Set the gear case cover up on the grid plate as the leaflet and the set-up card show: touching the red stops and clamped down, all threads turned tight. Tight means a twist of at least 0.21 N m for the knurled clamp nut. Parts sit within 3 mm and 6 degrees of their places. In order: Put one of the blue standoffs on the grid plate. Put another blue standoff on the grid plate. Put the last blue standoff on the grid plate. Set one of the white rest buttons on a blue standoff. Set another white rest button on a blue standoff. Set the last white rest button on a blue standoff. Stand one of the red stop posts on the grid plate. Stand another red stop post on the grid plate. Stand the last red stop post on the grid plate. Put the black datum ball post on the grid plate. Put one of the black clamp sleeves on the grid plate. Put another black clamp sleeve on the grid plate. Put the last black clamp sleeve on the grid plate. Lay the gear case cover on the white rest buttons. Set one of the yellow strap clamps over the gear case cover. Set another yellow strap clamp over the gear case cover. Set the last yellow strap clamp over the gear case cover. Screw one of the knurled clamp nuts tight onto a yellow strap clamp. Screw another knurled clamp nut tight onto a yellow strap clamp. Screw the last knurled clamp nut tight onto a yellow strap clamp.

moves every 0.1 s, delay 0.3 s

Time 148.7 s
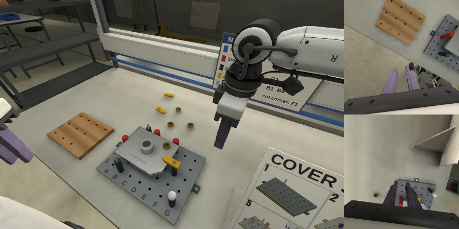C542 R539588320500600500449500414027e594518266 L400589305500600500599500512026e362534240

R517509503
R506508501
hold
R500500500
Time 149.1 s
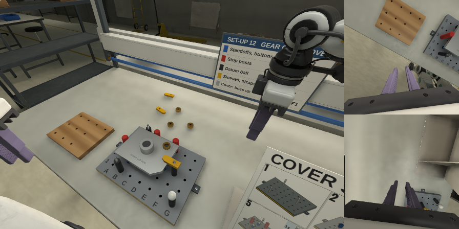C542 R557586323500600500449500414027e600520261 L400589305500600500599500512026e362534240

hold
B500500499
B501500489
B502500472
L501500501 B504500456
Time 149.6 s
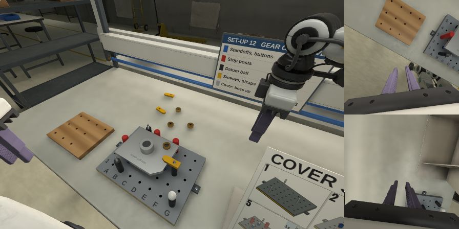C542 R558588323500600500449500414027e600520261 L400589305500600500599500512026e362534240

R502501500 L502500501 B505500446
B505500445
B504500452
B503500467
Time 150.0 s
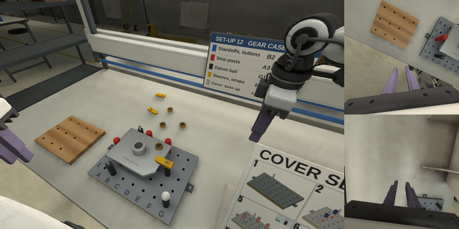C542 R558588323501600500449500414027e601520259 L400589305500600500599500512026e363534244

B501500486
R498499500 L498500499
R498499500
hold
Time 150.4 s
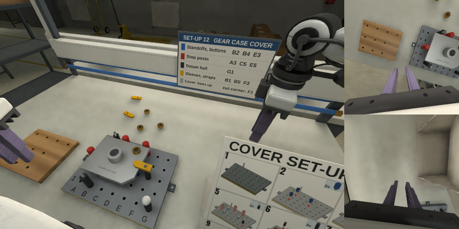C542 R558588323500600500449500414027e600520261 L400589305500600500599500512026e362534241

hold
L505503510500497500510
L511507521500493500500
L518511536500489500500
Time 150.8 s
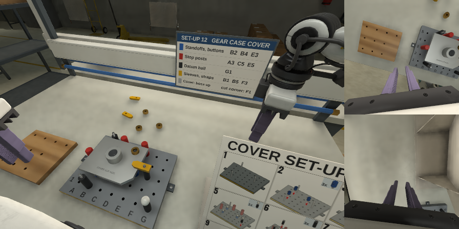C542 R558588323500600500449500414027e600520261 L400589305500600500599500512026e362534240

L524514547500486500500
L527515552500485500500
L528516553501484500500
L528516554501483500500
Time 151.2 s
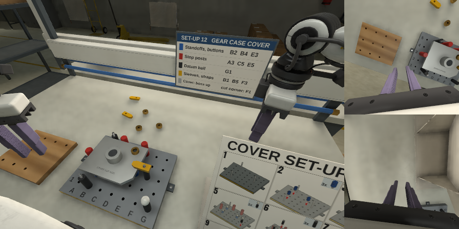C542 R558588323500600500449500414027e600520262 L406593316500600500597500524036e363534259

L528516554501483500500
L528516554501483500500
L528516554501484500500e533512549
L528515555501484501500
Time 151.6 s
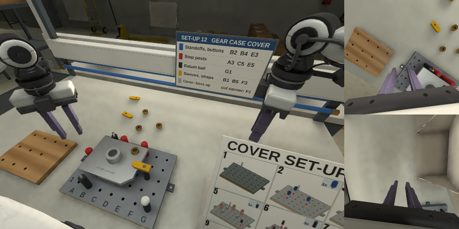C542 R558588323501600500449500414027e600520261 L416599336500600499590500544036e368539280

L528515555502483501500
L528516555502483500500
L526516554502484500500
L523516546502486500500
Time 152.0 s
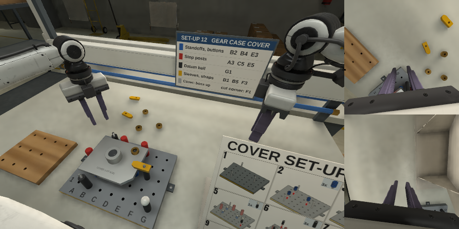C542 R558588323501600500449500414027e600520261 L429606360500600498576501565036e383545302

L518517536502489500500
L510519522502494500500
L503520509
L499513502
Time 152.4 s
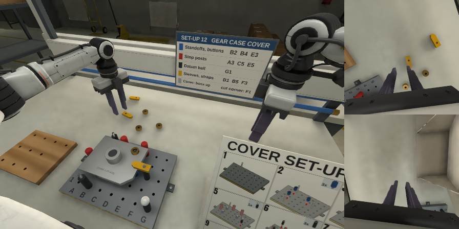C542 R558588323500600500449500414027e600520261 L441614383501600498556501583036e408550319

L498504501
hold
hold
hold
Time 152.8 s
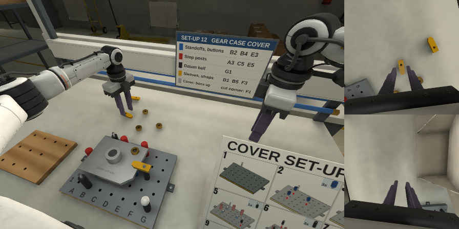C542 R558588323500600500449500414027e600520261 L443621387500600499554500584036e411552320

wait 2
L500506500
L501512501500499501500
L501513501e504500502
L500510500500500500500e501500501
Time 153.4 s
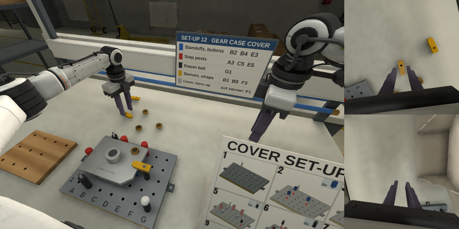C542 R558588323500600500449500414027e600520261 L443621388501600500554500584036e410553320

L499505500
hold
hold
L501500500500500500463
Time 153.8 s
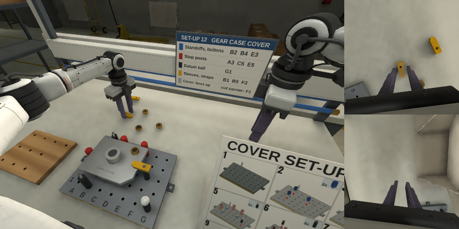C542 R558588323500600500449500414027e600520261 L443626388500600500553500585036e411553320

hold
L500500500
hold
hold
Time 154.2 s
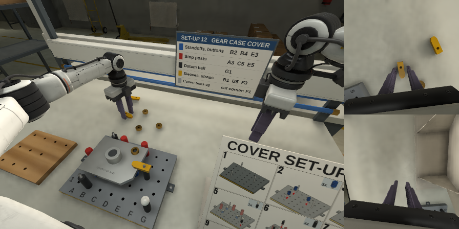C542 R558588323500600500449500414027e600520261 L443626388500600500553500585035e411554320

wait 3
L500489500
L500477498500501500500
L500464490500507500500
L500457480500515500500
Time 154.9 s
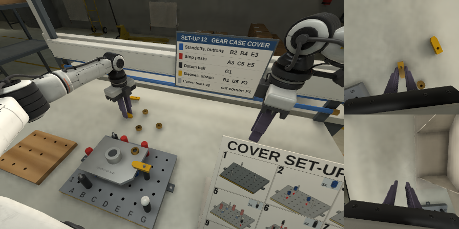C542 R558588323500600500449500414027e600520261 L443626388500600500553500585019e411554320

L501461468499524500500
L501472457499531500500
L501481453499535500500
L501485451498536500500e472492481
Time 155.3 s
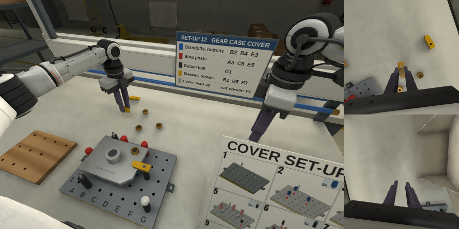C542 R558588323500600500449500414027e600520261 L443610382500600501566499575019e402548316

L501486451498536500500
L501486452498535500500
L501486453498535500500
L501487455498534500500
